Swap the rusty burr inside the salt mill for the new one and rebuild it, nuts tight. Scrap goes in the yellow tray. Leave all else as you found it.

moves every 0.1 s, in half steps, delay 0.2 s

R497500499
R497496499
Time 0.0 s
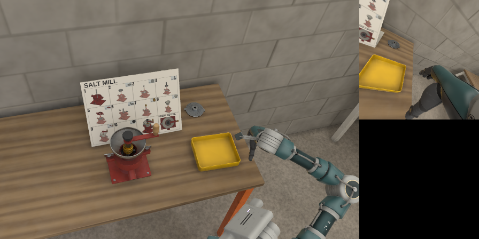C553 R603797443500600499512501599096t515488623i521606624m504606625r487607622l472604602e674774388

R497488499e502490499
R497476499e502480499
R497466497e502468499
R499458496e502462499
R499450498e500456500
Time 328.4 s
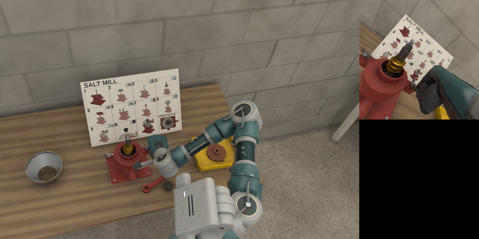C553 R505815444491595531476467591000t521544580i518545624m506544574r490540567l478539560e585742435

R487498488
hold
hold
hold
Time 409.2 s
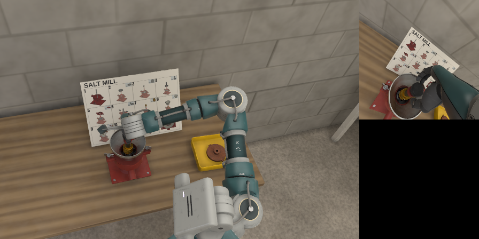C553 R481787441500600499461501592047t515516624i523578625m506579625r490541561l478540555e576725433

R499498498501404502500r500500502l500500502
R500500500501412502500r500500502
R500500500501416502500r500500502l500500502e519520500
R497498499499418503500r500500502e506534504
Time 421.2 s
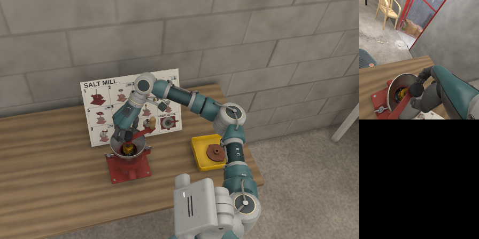C553 R482787441500600499444499417046t515516624i523577625m506577625r490540566l479539559e568748436

R501496497501460497500t500503500i500496500m500495500
Rt500499500i500496500m500495500
Ri500496500m500495500
Rt500503500i500499500m500498499
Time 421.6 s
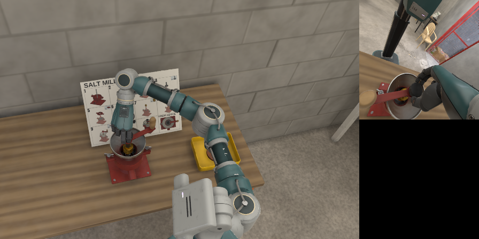C553 R481787441499600499498499400035t515520624i523571625m506570625r490540566l479539559e552747433

Rt501514498i499495499m500494498r500500498l500500498
R499500498502504499500t502523495i499491498m500490496r500500497
R499500498502534499500t502525493i499488497m499487495l501500497
R501498497500576500500t502525493i499486496m499485495r500500497e577506514
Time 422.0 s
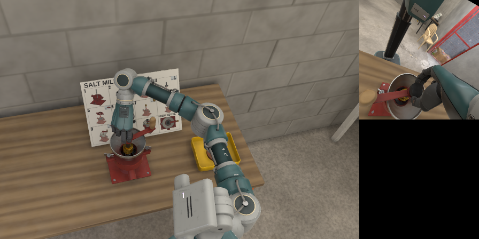C553 R481787441500600499498499400032t515522624i523570625m506569625r490540565l479539558e552747433

R501498497500600500500r500500497l501501498
R501498497500606500500t503525493r500500497l500500498
R501498497500604500500r500500497l500500498e602496502
R501498497501604502500
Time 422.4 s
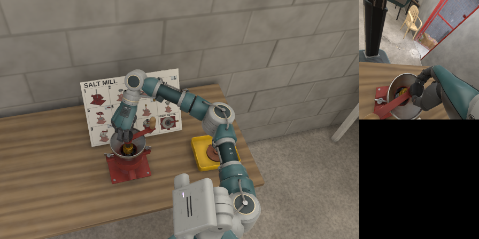C553 R482787441501600500456500410031t513523624i524569625m506568625r490540562l479540556e564747435

R501498497501602502500r500501497l500501498
R501498497501598502500
R501498496500594500500
R501498496500592500500t505525493r499501499l500501498
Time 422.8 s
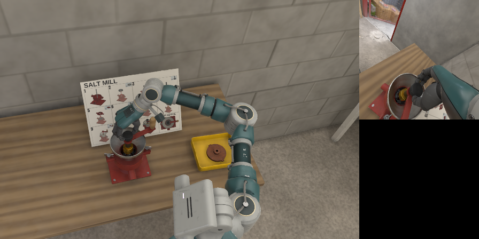C553 R481787441500600500404500472030t513523624i524568625m506568626r491540558l479540553e585745435

R501498496500592500500
R501498496500594500500e486498503
R501498496500586500500r500501499
R501498496501552502500
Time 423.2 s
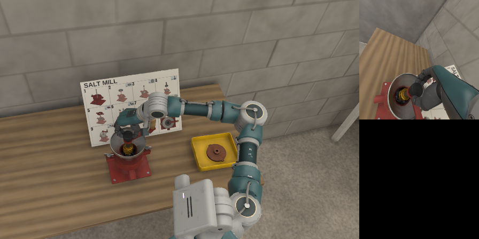C553 R482787441500600499407501536030t514523624i524569625m506568626r490541557l478542551e587741434

R501498496502520499500
hold
Rt507525492r500501500
R501498496500510500500
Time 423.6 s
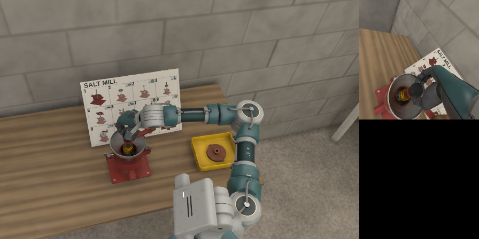C553 R481787441500600499423500563030t513523624i525568625m506569626r490542556l478542551e585741435

R501498496500536500500
R501498496500552500500
R499498496502538499500
hold
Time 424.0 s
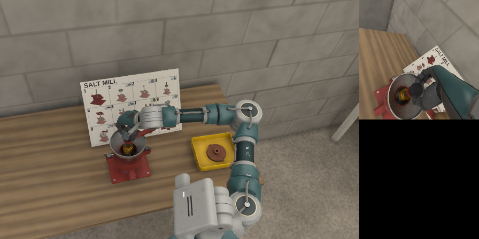C553 R482787441499600499433500575030t514523624i525569625m506569626r490543556l478542551e581741435

R501498496499504498500
Rt509525493i497487496
hold
R501498496500510500500
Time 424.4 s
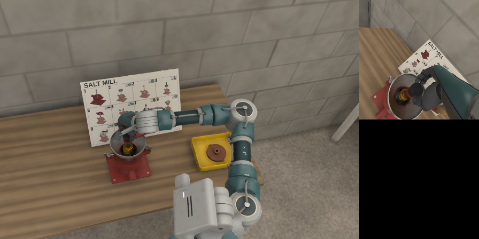C553 R481787441500600500442500582030t512523624i525568625m506569626r490543556l478542551e579741435

R501498496500536500500e473488501
R501498496500554500500
R501498496501540497500t510525493
hold
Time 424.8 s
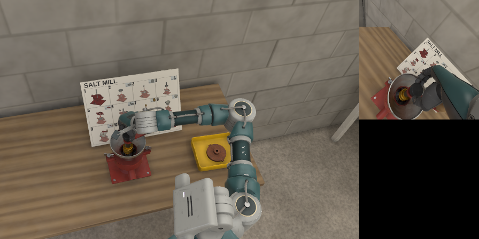C553 R481787441499600500455500589030t513523624i524568625m506569626r490543556l478542551e575739435

hold
R501498496500498500500t511523494i498488497m499486495
R501494496500494500500t505511498i499495499m500493498
R501478496t499500500i500501500m500501500
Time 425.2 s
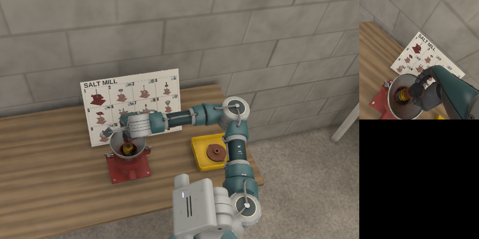C553 R481787441500600500465500594030t512523624i524568625m506569626r490543556l478542551e573739436

R504458492500498500500t499500500
R515446476500490500500t499499500
R530450458500478500500t501496500i500504500m500505500r500499502l500499501
R540458446500468500500t502491500i500510500m500510499r500498504l501497503
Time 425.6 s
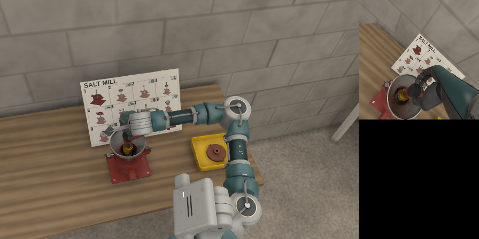C553 R482783441500600500462500593031t512523624i524569625m506570626r490543556l478542551e574738435

R546464437500464500500t502487500i500515500m500514499r500499503l500498505e561486492
R548466432499462498500t502484500i500517500m500516499r500499506
R548466430499460498500t501484500i500516500m500515500l500500502
R548466430500460500500r500499505l501500502
